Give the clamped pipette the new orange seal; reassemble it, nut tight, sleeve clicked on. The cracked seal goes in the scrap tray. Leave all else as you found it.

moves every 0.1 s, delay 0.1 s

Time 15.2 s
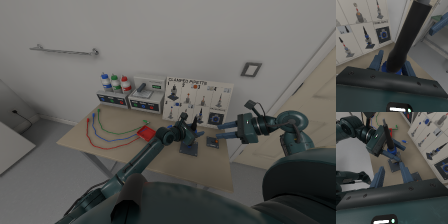C543 R556596324430564531541500591042e602603245 L543614339579539547551500414048e450606258

L479499483500500500500e489512479
L479499484e484508483
L484499494e486502494
L491499506
L504500514
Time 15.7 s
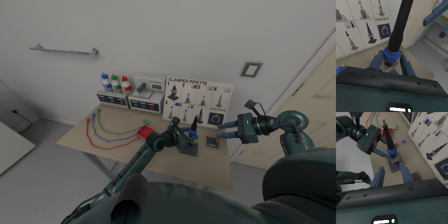C542 R556595324430564531541500591042e602603245 L534614335579539547551500414046e445609253

L517500515
L522500517
L522500516
L516500506
L509499494e502501499
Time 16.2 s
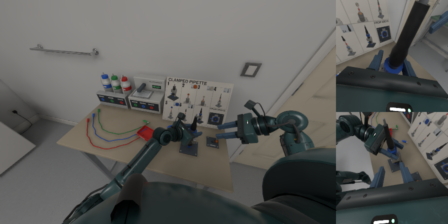C542 R556596324430564531541500591042e602603245 L543614341579539547551500414047e453606258

L497499486e493506491
L484500485
L478500482
L478500484
L484500494
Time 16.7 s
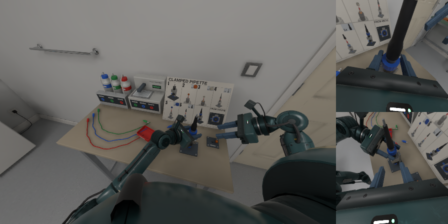C543 R556596324430564531541500591042e602603245 L538614336579539548552500414048e448609253

L491500506
L504500514
L517500515
L522499517
L522499516
